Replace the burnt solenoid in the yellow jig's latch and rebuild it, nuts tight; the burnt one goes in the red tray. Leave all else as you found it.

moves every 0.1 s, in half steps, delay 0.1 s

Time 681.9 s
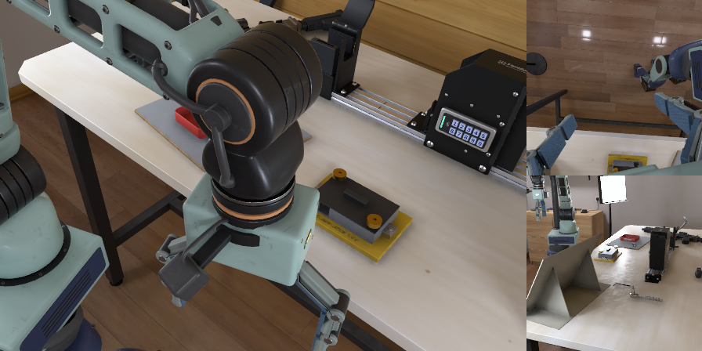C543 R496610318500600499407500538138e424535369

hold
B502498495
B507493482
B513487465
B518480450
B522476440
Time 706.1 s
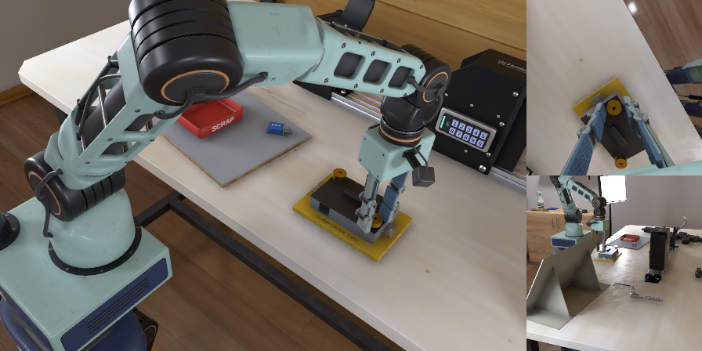C543 R553653395500600500404500470036e481551358

R500500500500610500500
R500498500498610501500e490484533
R500500500498612501500
R499500498498612501500
R500500500500612500500
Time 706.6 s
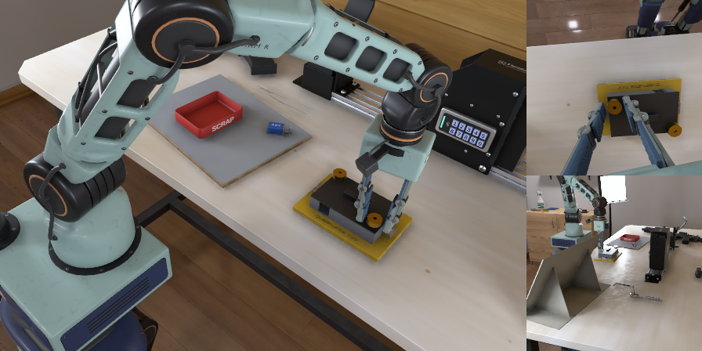C543 R553653395500600500428500569036e478546367

R500500500500610500500e495492524
R500500500501612502500
R500500500498610501500
R500500500498610501500
R500500500500610500500e497496519
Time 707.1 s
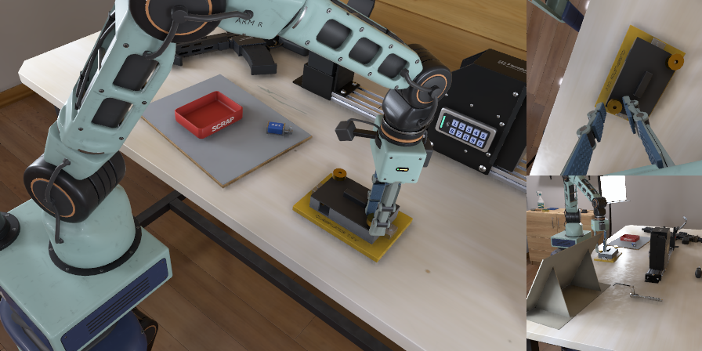C543 R553653395500600500524500597036e477544375

R500500500500612500500
R500500500500612500500
R501500502500612500500
R500500500499612503500
R500500500499610503500e500498515
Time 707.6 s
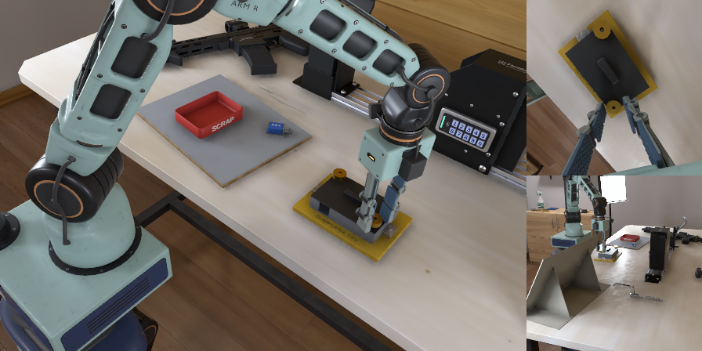C543 R553653395500600500596500526036e476543381

R500500500498610501500
R499500498500610500500
R500500500500612500500
R500500500498612501500
R501500502498586501500e498500512
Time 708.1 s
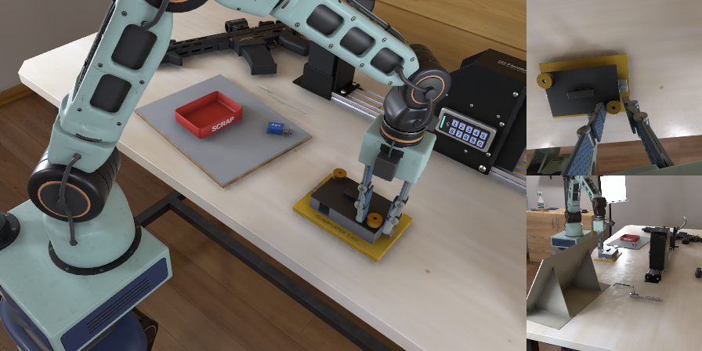C543 R553653395500600500571500429036e476543386

R500500500500542500500
R499500498500510500464
hold
hold
hold
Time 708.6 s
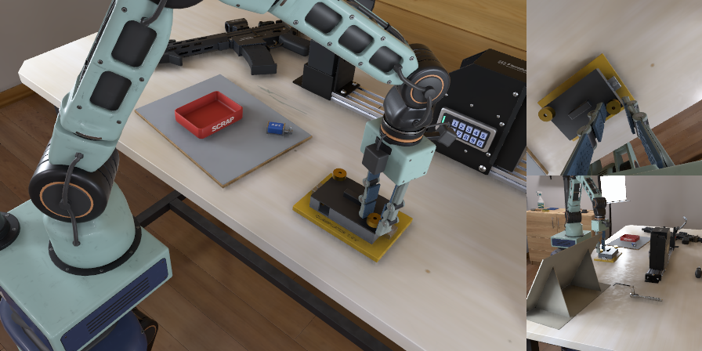C543 R553653395500600500548500412025e476543386

hold
hold
hold
hold
R502500499500476500500
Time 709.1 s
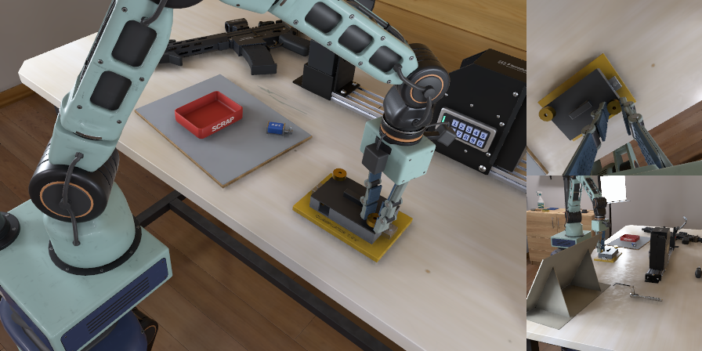C543 R553653395500600500548500412023e476543386

R502500499499430498500
R501500497501398497500
R501500497502390499500
R502500499500390500500e503502477
R502500499500388500500
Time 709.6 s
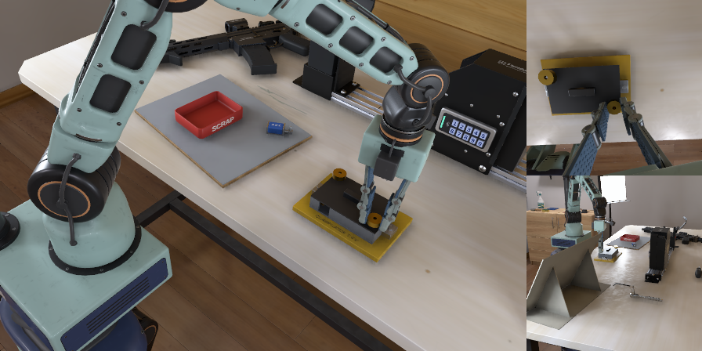C543 R553653395500600500592500460023e476543384

R501500497502388499500
R501500497502388499500
R501500497502390499500
R502500499502390499500e502504473
R502500499501388497500
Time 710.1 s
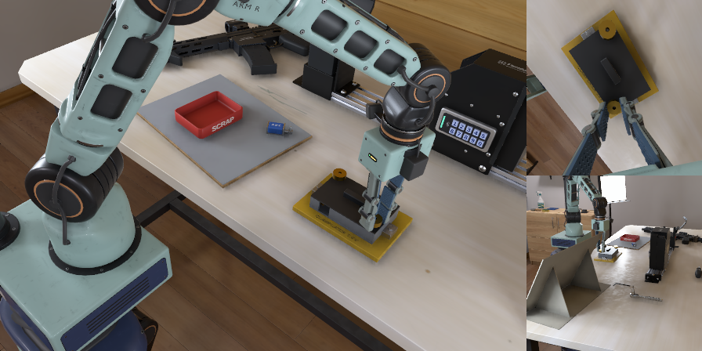C543 R553653395500600500573500568023e477544377

R501500497501390497500
R501498497502388499500e503506471
R501498497502390499500
R501498497502390499500
R502498499502390499500
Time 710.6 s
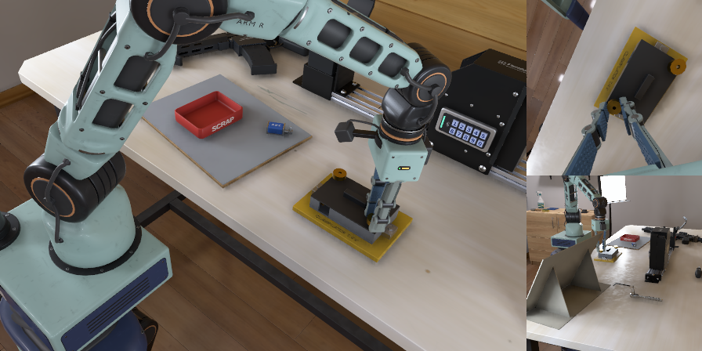C543 R553653395500600499476500597023e478545370

R501498497502390499500e505510465
R501498497502390499500
R501498497502388499500
R501498497502388499500e508516462
R501498497502390499500
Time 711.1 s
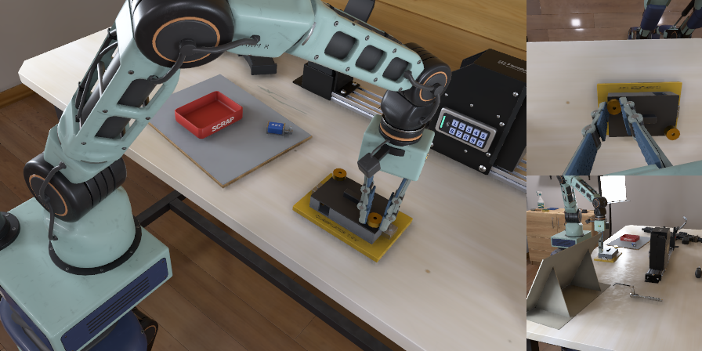C543 R553653395500600499404500527023e480549361

R501498497502390499500
R501498497502390499500e509524459
R501498497502390499500
R501498497502388499500
R501498497502388499500e512530458
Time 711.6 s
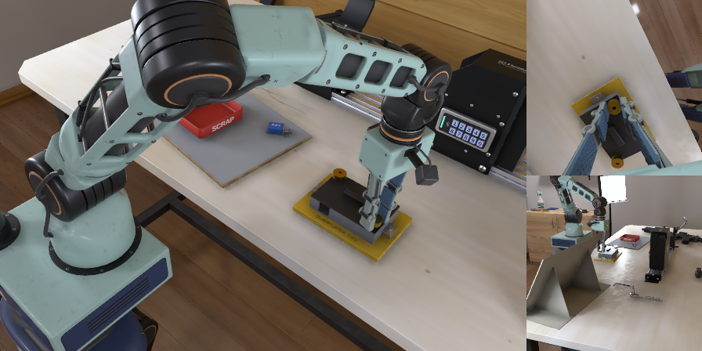C543 R553653395500600500429500430023e482555351

R501496497502414499500
R501496497502460499500
hold
hold
R501498497499500498512
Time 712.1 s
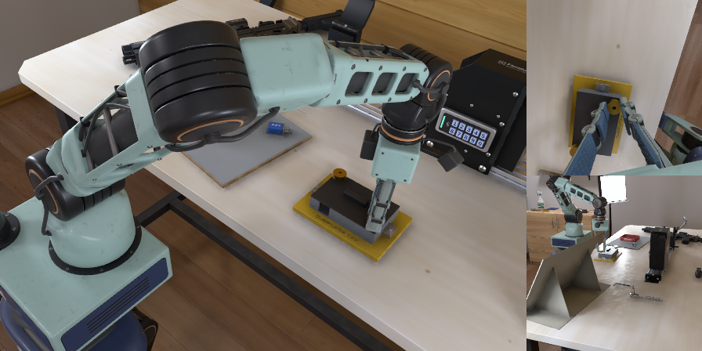C543 R553653395499600500472500404023e484558347

hold
R499498498
hold
R499500503500508500500
R500500500501544502500
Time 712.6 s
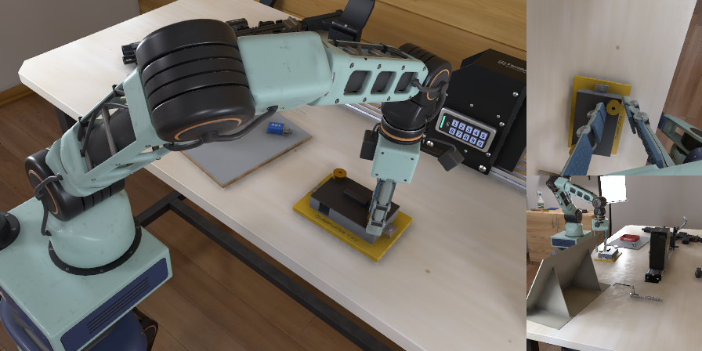C543 R553653395500600499472500404036e483558347

R500500500501582502500
R501500502500600500500e489476531
R499500503500604500500
R498500501500604500500
R500500500498602501500
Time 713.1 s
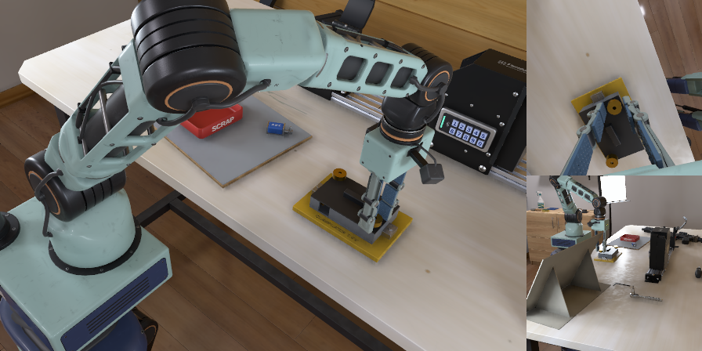C543 R553653395500600500410500455036e480551356

R500500500498602501500e494484531
R502500499500602500500
R499500498501604502500
R500500500501604502500
R501500502498602501500
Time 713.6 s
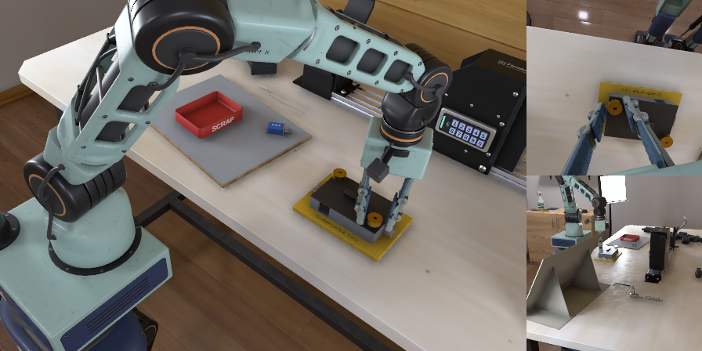C543 R553653395500600500409500541036e479548363

R500500500498602501500e494490527
R500500500500602500500
R499500498500604500500
R500500500498604501500
R501500502498602501500e498496520
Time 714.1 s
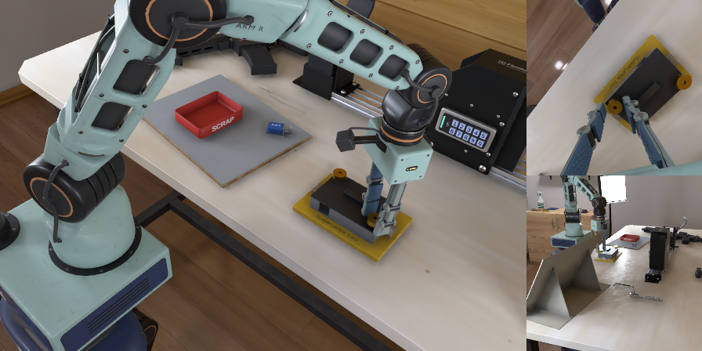C543 R553653395500600500493500600036e477544373

R500500500500602500500
R499500498500602500500
R500500500500602500500
R501500502500596500500
R500500500501560502500
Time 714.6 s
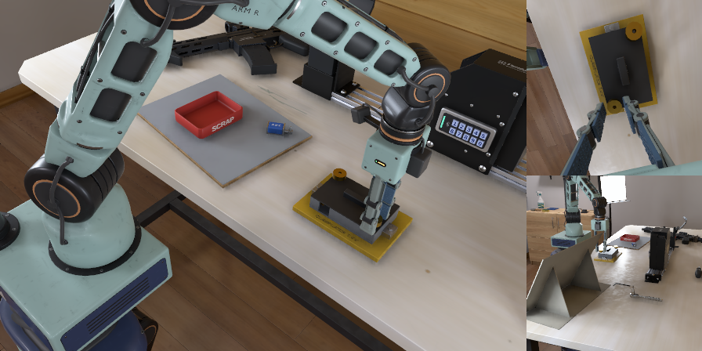C543 R553653395500600500572500569036e476543378

R500500500501522502464
hold
hold
R500500500
hold
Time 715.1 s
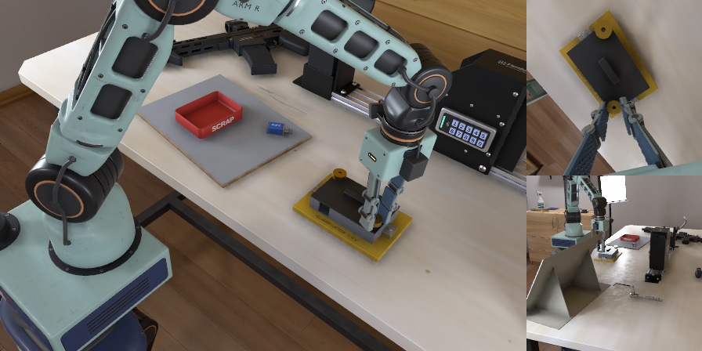C543 R553653395500600500588500547024e476543379

hold
R500500500499492498500
R500498500499456498500e501502487
R500498500500420500500
R500498500502402499500
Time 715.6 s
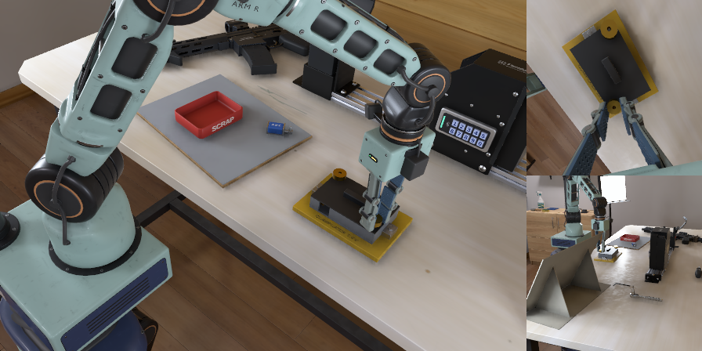C543 R553653395500600500575500566023e477544377

R500498500502398499500
R500496500502398499500
R499496498502398499500e501504471
R499496498502400499500
R499494498502398499500
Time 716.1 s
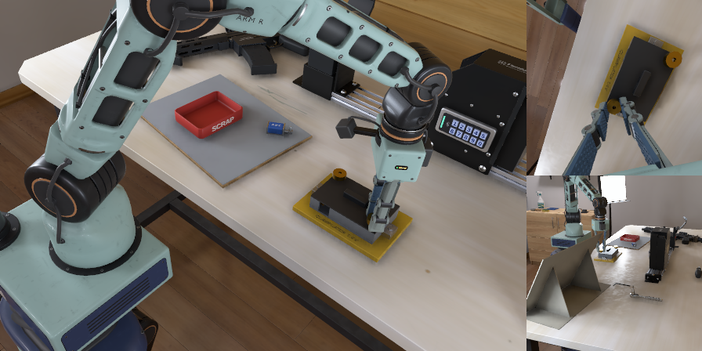C543 R553653395500600499498501600023e477545372

R499494498502398499500
R499494498502398499500e502510469
R499492498502398499500
R499492498502398499500
R499492498502398499500e505512465
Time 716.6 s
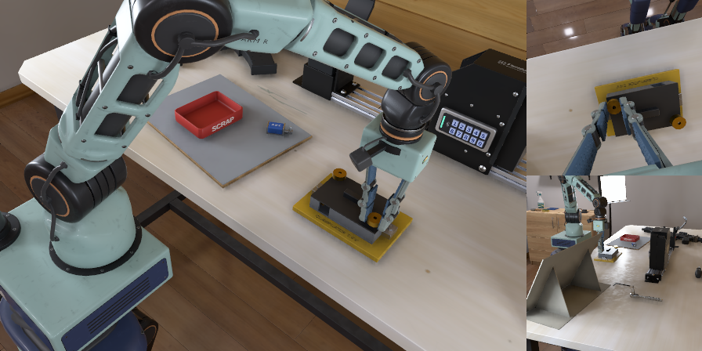C543 R553653395500600499412500547023e479548364

R501492497502398499500e506514463
R501490497502398499500e507516465
R501490497502398499500e507518465
R501490497502398499500e507520465
R501488497501398497500e507520465
